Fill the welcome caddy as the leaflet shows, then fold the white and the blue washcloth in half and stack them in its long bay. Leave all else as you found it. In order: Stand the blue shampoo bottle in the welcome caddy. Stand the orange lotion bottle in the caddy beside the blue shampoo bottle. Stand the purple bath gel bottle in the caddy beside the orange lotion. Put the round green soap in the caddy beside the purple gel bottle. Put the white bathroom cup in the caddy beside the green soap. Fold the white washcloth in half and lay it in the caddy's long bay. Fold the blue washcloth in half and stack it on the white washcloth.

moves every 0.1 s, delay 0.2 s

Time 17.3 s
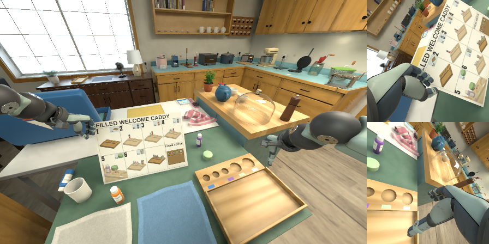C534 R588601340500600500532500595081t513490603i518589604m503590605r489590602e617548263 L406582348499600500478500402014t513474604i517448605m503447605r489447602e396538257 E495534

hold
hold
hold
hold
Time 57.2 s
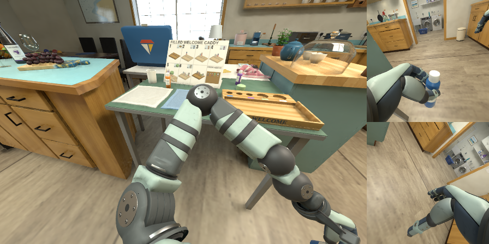C535 R636599195500600500600500508081t513490603i518589604m503590605r489590602e575546139 L594605266514579440403500477026t515480605i516442605m502442605r490447602e514541333 E562536

R499479500e501478501 L499478501t499474491i501517495e501479500
R499480500e501479500 L499480500e502480500
R499483501e502481500 L499484500e503483501
R499487501e502485501 L499488500e502487501
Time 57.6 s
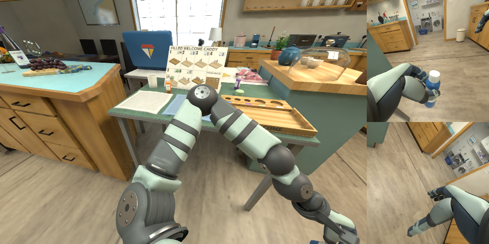C535 R636599195500600500600500508081t513490603i518589604m503590605r489590602e575547139 L594605266514579440403500477026t514480605i516442605m503442605r490447602e514541333 E562536

R499490500e501490501 L499490501e501491500
R499494500 L499494500e500495500
hold
hold
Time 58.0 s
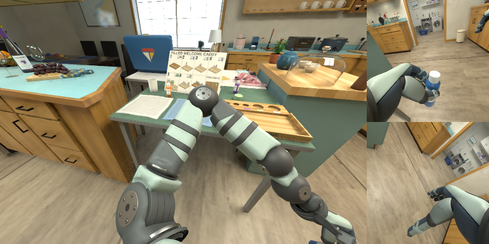C535 R636601195500600500600500508081t513490603i518589604m503590605r489590602e576547139 L594607266514579440403500477026t513480604i517442605m503442605r490446602e515542333 E562536

hold
R498497500
R498494500e500495501 L499494501e500496500
R499489500e500490501 L499489501e500491500
R499484500e501484501 L499483500e500485500
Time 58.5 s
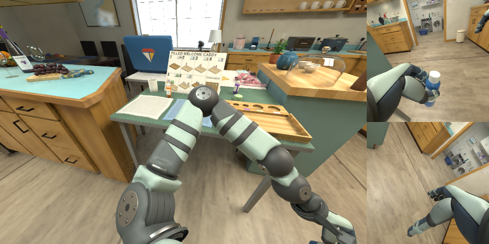C535 R636600195500600500600500508081t513490603i518589604m503590605r489590602e576547139 L594606266514579440403500477026t513480604i517442605m503442605r490446602e515542333 E562536

R499479500e501480501 L499479500e500481500
R499474500e500476502 L499474500e499477500
R499471501e500475502 L499472501e498476500
R498475501e500477502 L499475501e499477500
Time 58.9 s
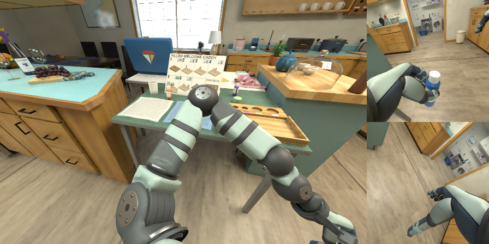C535 R636600195500600500600500508081t513490603i518589604m503590605r489590602e575547139 L594606266514579440403500477026t513480604i517442605m503442605r490446602e515542333 E562536

R498478500e501478501 L499478500e500479500
R499479500e501478501 L499479500t499474491r500503499e501479500
R499477500e501478501 L498477500e500479500
R499478500e501479501 L498478500e500480500
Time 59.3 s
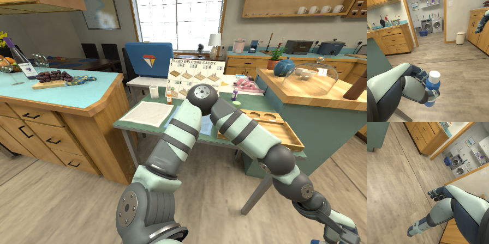C535 R636598195500600500600500508081t513490603i518589604m503590605r489590602e575546139 L594605266514579440403500477026t513480604i517442605m503442605r490446602e514541333 E562536

R498479500e501479501 L499479500e501481500
R498478500e501478501 L499479500e501480500
R499477500e501478501 L499478501e500479500
R499478501e501478501 L498478501e500479500
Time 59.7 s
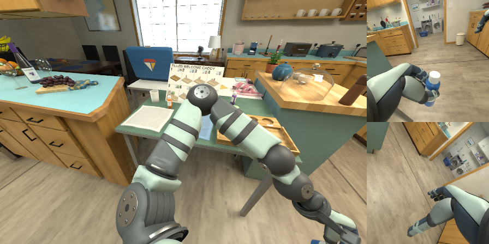C535 R636598195500600500600500508081t513490603i518589604m503590605r489590602e575546139 L594604266514579440403500477026t512480604i517442605m503442605r490446602e514541333 E562536

R499479501e501478501 L499478501e500480500
R498479500e501479501 L499478500e501480500
R499478500e501479501 L499478500e501480500
R499479500e501479501 L498479500e501480500
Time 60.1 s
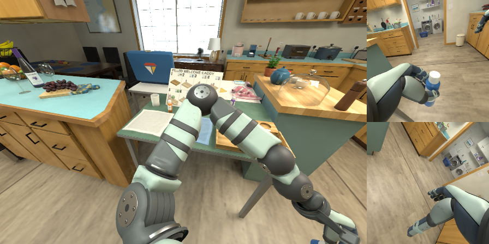C535 R636598195500600500600500508081t513490603i518589604m503590605r489590602e575546139 L594605266514579440403500477026t512480604i517442605m503442605r490446602e514541333 E562536

R499479500e501479501 L498480500e501480500
R498478500e501478501 L499479500e501480500
R498477501e501478501 L499477500e501479500
R498479501e501478501 L499478501t501474492e501480501
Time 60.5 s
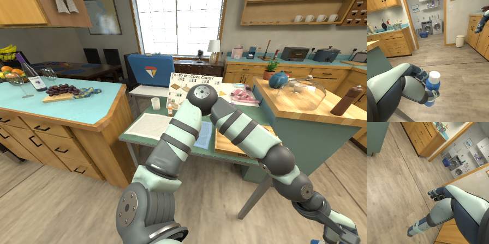C535 R636599195500600500600500508081t513490603i518589604m503590605r489590602e575547139 L594605266514579440403500477026t512480604i517442605m503442605r490446602e514541333 E562536

R499483500e502480500 L499483501e502481501
R499489500e502486500 L498489501e503487501
R499494500
hold
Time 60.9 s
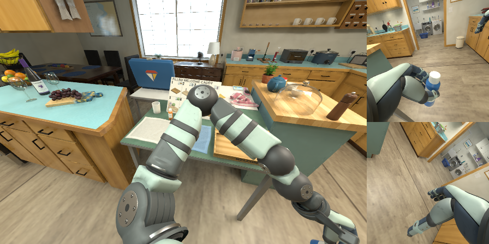C535 R636600195500600500600500508081t513490603i518589604m503590605r489590602e575547139 L594606266514579440403500477026t512481605i517442605m503442605r490446602e515542333 E562536

L499499500
Lt502473491
hold
E498500
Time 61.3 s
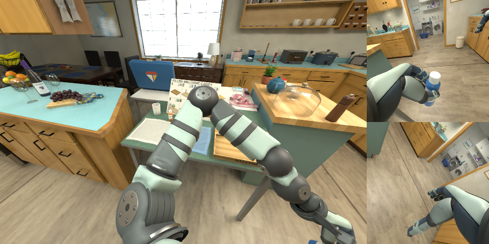C535 R636601195500600500600500508081t513490603i518589604m503590605r489590602e576548138 L594607266514579440403500477026t512481605i517442605m503442605r490446602e515542333 E562536

E485501
E460503
E426507
E393510
E367513
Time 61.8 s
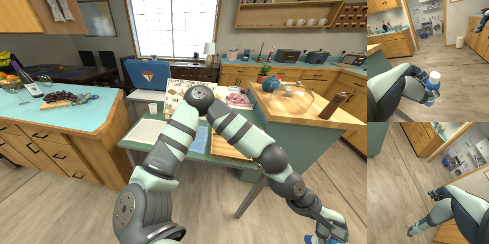C536 R637600202500600500599500513081t513490603i518589604m503590605r489590602e580547142 L592606271517579441404500472026t512481605i517442605m503442605r490446602e510542334 E559536

E354514
E354514
E369513
E395510
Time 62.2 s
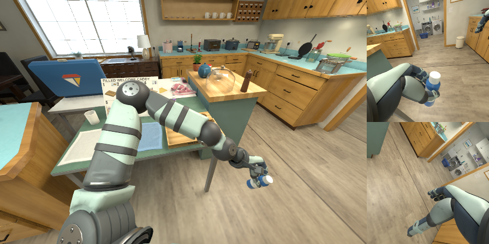C538 R636599269500600500581500558081t513490603i518589604m503590605r489590602e613547190 L563606309543579456429500430026t512481605i517442605m503442605r490446602e460541325 E531539

E431507
Lt503473491
hold
hold
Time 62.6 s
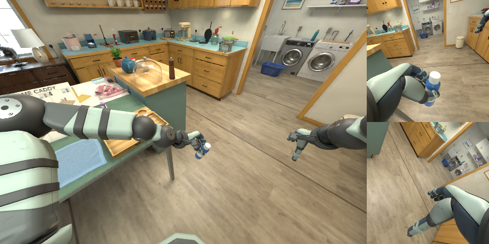C541 R603599327500600500545500589081t513490603i518589604m503590605r489590602e620546247 L520605329558579481470500405026t512481605i517442605m503442605r490446602e422540295 E503542

hold
hold
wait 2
B502501503
B508503510
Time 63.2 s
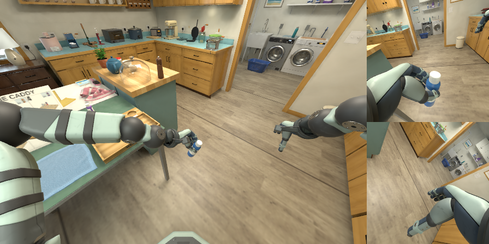C541 R598598333500600500540500592081t513490603i518589604m503590605r489590602e619546253 L515605330559579484475500403026t513481605i517442605m503442605r490447602e418540291 E500542

B516506520
B524508530
B532511539
B538514547
